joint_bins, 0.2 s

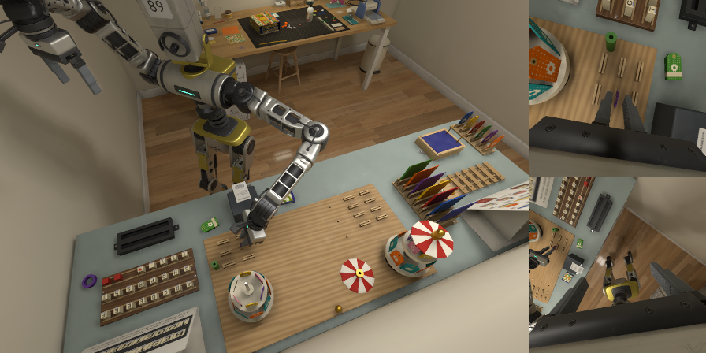R joints 154 1 -130 47 -22 115 -143, 397 -67 566, 0 0 -100, 0 -100 0, 110. L joints 60 81 -74 96 -81 56 -37, 447 401 88, 30 -30 -91, -71 -71 0, 20. Torso joints 468. Base. Camera 682 620 921, -51 -27 -82, -44 90 -2

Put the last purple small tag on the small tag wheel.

128 128 128 128 128 128 128 255 127 128 127 129 128 126 128 46 128 128 128 128
